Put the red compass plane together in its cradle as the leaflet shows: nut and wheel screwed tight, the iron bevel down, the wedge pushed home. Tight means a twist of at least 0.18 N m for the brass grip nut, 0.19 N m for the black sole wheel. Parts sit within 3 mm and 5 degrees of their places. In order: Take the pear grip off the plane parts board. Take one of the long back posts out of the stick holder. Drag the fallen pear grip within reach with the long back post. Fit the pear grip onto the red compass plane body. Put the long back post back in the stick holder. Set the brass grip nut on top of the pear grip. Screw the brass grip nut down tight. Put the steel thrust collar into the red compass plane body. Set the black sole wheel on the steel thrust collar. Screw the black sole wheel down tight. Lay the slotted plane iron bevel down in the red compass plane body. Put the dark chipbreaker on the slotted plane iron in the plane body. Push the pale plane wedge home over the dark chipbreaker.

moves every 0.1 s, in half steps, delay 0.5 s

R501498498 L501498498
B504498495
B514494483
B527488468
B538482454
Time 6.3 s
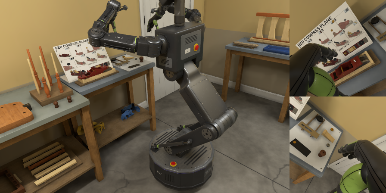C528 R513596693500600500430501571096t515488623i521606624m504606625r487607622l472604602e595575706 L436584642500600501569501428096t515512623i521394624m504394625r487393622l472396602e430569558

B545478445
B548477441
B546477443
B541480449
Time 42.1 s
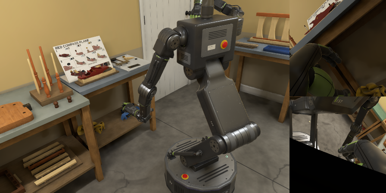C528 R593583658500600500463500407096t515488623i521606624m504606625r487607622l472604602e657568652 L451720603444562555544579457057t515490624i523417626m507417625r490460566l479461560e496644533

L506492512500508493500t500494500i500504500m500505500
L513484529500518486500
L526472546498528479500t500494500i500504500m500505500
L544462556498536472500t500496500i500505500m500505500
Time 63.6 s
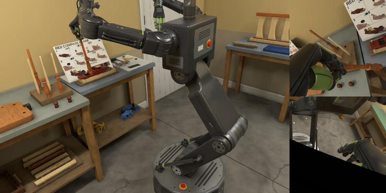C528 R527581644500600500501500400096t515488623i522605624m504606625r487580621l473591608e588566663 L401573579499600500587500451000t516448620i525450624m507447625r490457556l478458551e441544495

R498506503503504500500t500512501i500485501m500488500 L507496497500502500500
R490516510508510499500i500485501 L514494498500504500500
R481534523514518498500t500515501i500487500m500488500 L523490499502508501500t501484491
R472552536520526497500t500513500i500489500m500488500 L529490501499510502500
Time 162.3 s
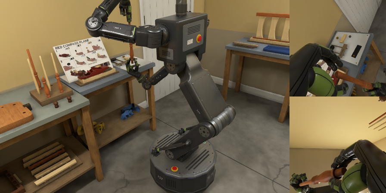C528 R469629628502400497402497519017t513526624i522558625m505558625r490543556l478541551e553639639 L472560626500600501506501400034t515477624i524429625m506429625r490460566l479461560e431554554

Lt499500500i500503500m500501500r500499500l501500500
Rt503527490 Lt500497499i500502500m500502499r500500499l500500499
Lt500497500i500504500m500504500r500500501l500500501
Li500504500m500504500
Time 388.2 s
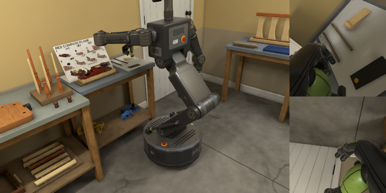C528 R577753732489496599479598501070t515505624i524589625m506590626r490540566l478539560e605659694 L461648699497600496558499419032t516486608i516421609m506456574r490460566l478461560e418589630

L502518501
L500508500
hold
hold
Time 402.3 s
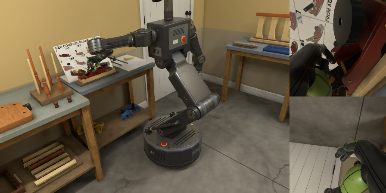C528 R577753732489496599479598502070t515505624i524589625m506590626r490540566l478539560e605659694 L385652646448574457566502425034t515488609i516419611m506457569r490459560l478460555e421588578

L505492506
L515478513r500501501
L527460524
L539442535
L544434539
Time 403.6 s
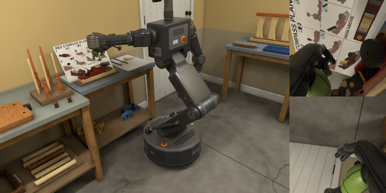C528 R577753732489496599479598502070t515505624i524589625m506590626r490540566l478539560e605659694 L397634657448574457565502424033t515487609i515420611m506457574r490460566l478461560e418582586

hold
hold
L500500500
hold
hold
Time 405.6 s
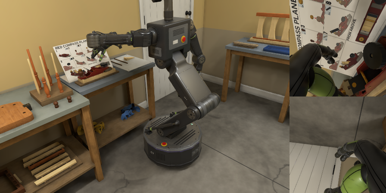C528 R577753732489496599479598502070t515505624i524589625m506590626r490540566l478539560e606659694 L398632658448574457566502425096t516511623i521397625m506402626r490460566l478461560e418581588

L520500531503500495500t500484501i500512501
L533500550507500490500t500487500i500512500m500512500
L543500567511500488500t500494500i500512500m500512500
L553502584513498485500t500495500i500501500m500502500e490492579
L564502600516498482500t500486500i500504500m500505500r500500499l501500499e496492598
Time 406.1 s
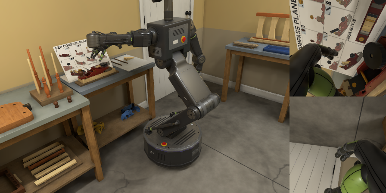C528 R577753732489496599479598502070t515505624i524589625m506590626r490540566l478539560e606659694 L398632658448574457566502424096t515511623i524395624m506395625r490460566l478461560e418581588

L568502608517500480500t500497500i500501500m500501500r499500500l501500500e502498600
L568504608518500478500t500491500i500507500m500506500r500500499l500500499e509504595
L565506605518500478500t500504500i500500499m500501500r500500501l500500501e513508588
L562510606520500480500i500502500m500502500e518512584
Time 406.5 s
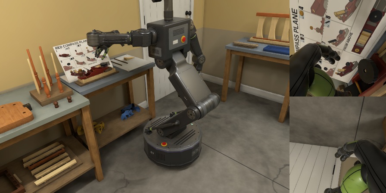C528 R577753732489496599479598502070t515505624i524589625m506590626r490540566l478539560e606659694 L405632668453579461566502425068t515494624i524411625m506410625r490460566l478461560e416580598

L557514609518500481500t500505500
L553518612517502480500
L549522614520502480500l500500499
L546526611520500480500
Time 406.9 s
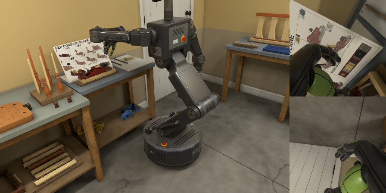C528 R577753732489496599479598501070t515505624i524589625m506590626r490540566l478539560e605659693 L421634694467590472567501426054t515485624i524416626m506416625r490460565l479461559e417580624

L544532610518500481500e540530571
L543536609518500481500
L533544588515500486500
L521554560511500491500
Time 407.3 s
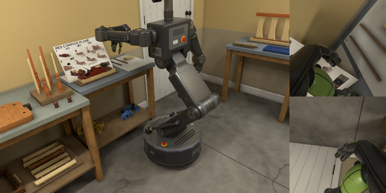C528 R577753732489496599479598501070t515505624i524589625m506590626r490540566l478539560e606659694 L434637719482597484566500425058t515489624i524416625m506416625r490460566l479461560e423586642

L513554534
L505546513
L499534504
L499520502
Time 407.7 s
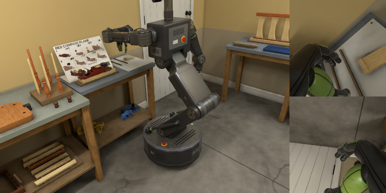C528 R577753732489496599479598501070t515505624i524589625m506590626r490540566l478539560e606659694 L444644741495600495567499426058t515489624i524416625m506416625r490460566l478461559e431591654

L498510499
hold
hold
hold
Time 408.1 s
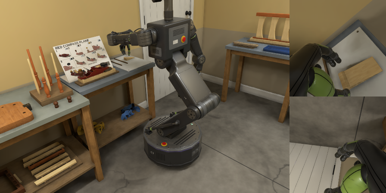C528 R577754732489496599479598501070t515505624i524589625m506590626r490540566l478539560e606660694 L447655750500600499567500426058t515489624i524416625m506416625r490460566l478461559e436599660

hold
hold
L500496497
L498496496
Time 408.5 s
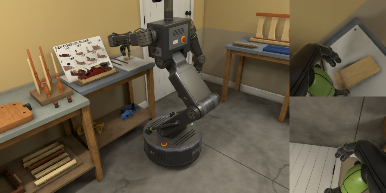C528 R577754732489496599479598501070t515505624i524589625m506590626r490540566l478539560e606660694 L447659751499600500567500426058t515489624i524416625m506416625r490460566l478461559e437601661

hold
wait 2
L497502493t500498500i500501500m500501500
L494508491501498498500t500493500i500503500m500503500r500500498l500500499e495498494
L496518492t500497500i500501500m500501500r500500499l501500500
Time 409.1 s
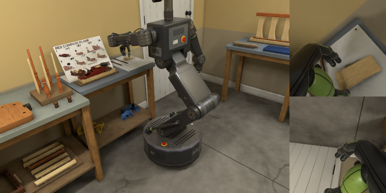C528 R577754732489496599479598501070t515505624i524589625m506590626r490540566l478539560e606660694 L447658750499600500567500426058t515489624i524416625m506416625r490460566l478461559e437601660

L498524496t500493500i500504500m500504500r500500498l501500499
L500526497t500503500i500501500m500501500r500500501l500500501
L501518498t500503500l500500501
L501510498i500499500m500499500
L500504497
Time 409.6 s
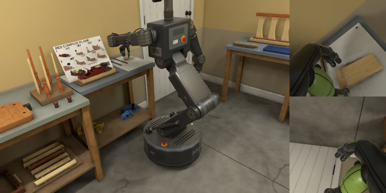C528 R577753732489496599479598501070t515505624i524589625m506590626r490540566l478539560e606659694 L446660749500600500568500426053t515486624i524418625m506418625r490460565l478461559e436601660

L500502497
hold
hold
hold
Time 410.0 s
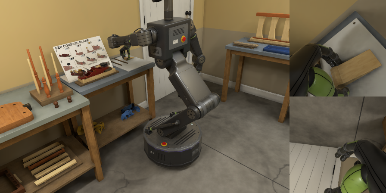C528 R577754732489496599479598501070t515505624i524589625m506590626r490540566l478539560e605659694 L446665749500600500567500426052t515487624i524420625m506420625r490460566l479461560e437603659

Lt500488500i500512500m500512500
hold
Lt500492500i500508500m500508500
Lt501492499i499502499m500502499r500500499l500500499
Lt502479495i499507498m500507497r500500497l500500497
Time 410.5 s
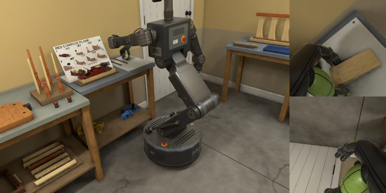C528 R577754732489496599479598501070t515505624i524589625m506590626r490540566l478539560e605659694 L446665749500600500567500426053t515488624i524419625m506419625r490460566l479461560e437604659

Lt503468490i498513496m500512495l501500497
Li499515497m500513495r500500497
Lt502469491i499518496m499517495r500500497l501499497
Lt502470491
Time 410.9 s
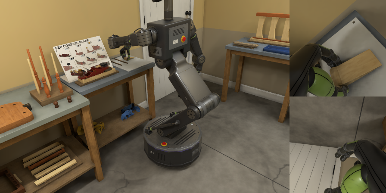C528 R577754732489496599479598501070t515505624i524589625m506590626r490540566l478539560e605659694 L446665749500600500567500426040t515482625i524427626m506427626r490460566l479461560e437604659

Lr500500497
Lt502472491i498516496m499515495r500500497l500500498
L498490499t502475493i498514497m500513496l500500498
L498478499t502476494i498513497m500512496r500499497l500500498
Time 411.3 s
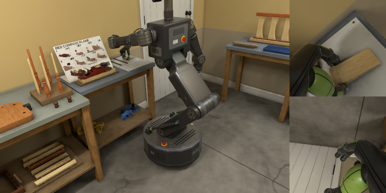C528 R577754732489496599479598501070t515505624i524589625m506590626r490540566l478539560e605659694 L446665749500600500567500426037t516478624i524426625m507426625r490460562l479461556e437604659

L500458497t502477494i499512497l500499498
L498438496
L491422479496500502500t502478494m499511496r499499499e481452489
L477416447493498507500t502477494l500499499
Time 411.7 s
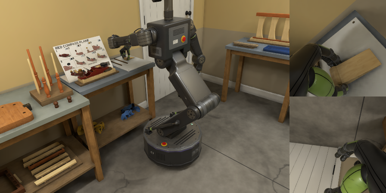C528 R577754732489496599479598501070t515505624i524589625m506590626r490540566l478539560e605659694 L447665749500600500567500426037t515479624i524427625m506427625r491460559l479460554e437604659

L465422418489498512500t502476493m499512496r499499499
L459440399485498514500t502474493i498513497r500498499
L456452393484496516500t502473492i498514497m500513496e459460437
L456456390483496517500t502472492e464458433
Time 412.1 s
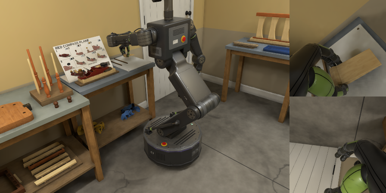C528 R577754732489496599479598501070t515505624i524589625m506590626r490540566l478539560e605659694 L446655748500600500567500426037t515479624i524427625m507427625r491459557l479459552e435600659

L453458390483496517500e466464427
L450464391483496517500e472470426
L445470392483496517500e475474421
L439478393483496517500e479482416
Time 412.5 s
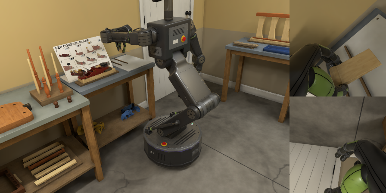C528 R577753732489496599479598501070t515505624i524589625m506590626r490540566l478539560e605659693 L439640730490599492569500427037t515480624i524427625m506427625r490457556l478458551e427590649

L435484395483496517500e484486415
L430490398483498517500e487490407
L429494400484498518500e493498407
L429494400486496517500e499502406
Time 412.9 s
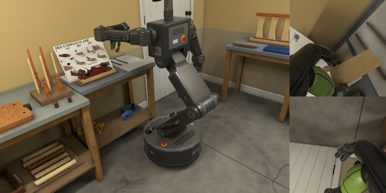C528 R577753732489496599479598501070t515505624i524589625m506590626r490540566l478539560e605659693 L428632706478595480571502429037t515479624i523427625m507427625r490457556l478458551e420582633

L428496402486496517500e506500409
L428496402484498518500
L429494400484498518500
L428494402486496517500
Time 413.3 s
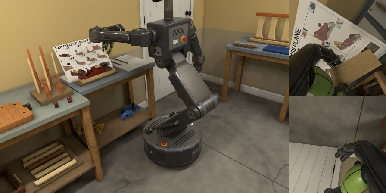C528 R577753732489496599479598502070t515505624i524589625m506590626r490540566l478539560e605659693 L411628680465588468572503431037t515479624i523427625m507427625r490457556l478458551e416579609

L433500411487498515500
L446504424489498512500t502473493i499513497
L459510444493498510500
L471516462
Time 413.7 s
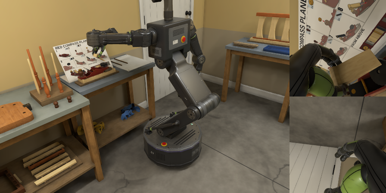C528 R577753732489496599479598501070t515505624i524589625m506590626r490540566l478539560e606660694 L396628661455579459573505431037t515479624i523427625m507427625r490457556l478458551e417579593

L481518474
L489512485
L493506493
L498502499
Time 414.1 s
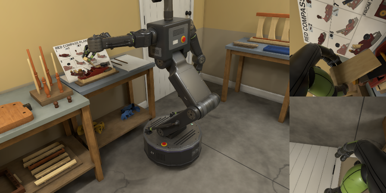C528 R577753732489496599479598502070t515505624i524589625m506590626r490540566l478539560e606659694 L383628642449571451573507432037t515480624i524427625m507427625r490457556l478458551e422583575

Lt502474493m499512496
hold
hold
hold
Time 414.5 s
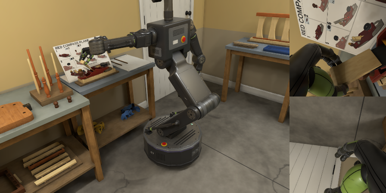C528 R577753732489496599479598502070t515505624i524589625m506590626r490540566l478539560e606660694 L379631636448570451573507433037t515480624i524427625m507427625r490457556l478458551e425586569

hold
L503500507
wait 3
L500500503
L499504504
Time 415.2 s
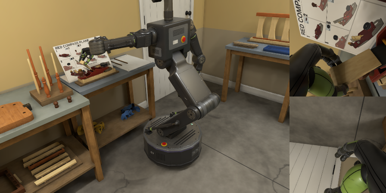C528 R577753732489496599479598502070t515505624i524589625m506590626r490540566l478539560e606660694 L379631636448570451573507433037t515480624i524427625m506427625r490457556l478458551e426586568

L501508506
L501508506
L501508506503500500500
L504508505
L505506503e499494504
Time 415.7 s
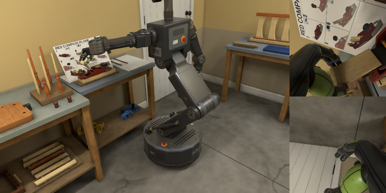C528 R577753732489496599479598502070t515505624i524589625m506590626r490540566l478539560e606660694 L379632637448570451574507433037t515480624i524427625m506427625r490457556l478458551e425586569

L505502503
L504500501
L506502499
L504502501
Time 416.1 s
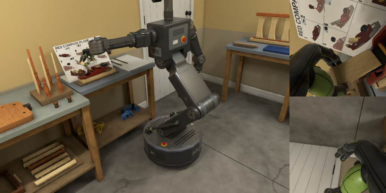C528 R577753732489496599479598502070t515505624i524589625m506590626r490540566l478539560e606660694 L379634638448570452574508433037t515480624i524427625m506427625r490457556l478458551e425586570

L504502505498502499500
L503504507
L501504508497504498500
L499504512495506497500
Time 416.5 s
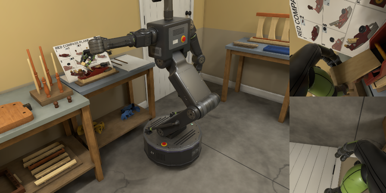C528 R577753732489496599479598502070t515505624i524589625m506590626r490540566l478539560e605659693 L380635638448570452574508433037t515480624i524427625m506427625r490457556l478458551e425585570

L498504513493508495500
L499504512493508495500
L499502509497506498500
hold
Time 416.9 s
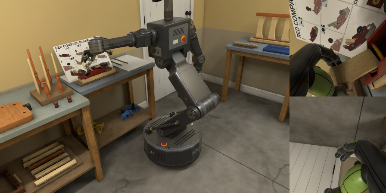C528 R577753732489496599479598502070t515505624i524589625m506590626r490540566l478539560e605659693 L380636638448570452573507432037t515480624i524427625m506427625r490457556l478458551e424585571

hold
L502498501500500497500
L503504507500502497500
L503510510500502497500
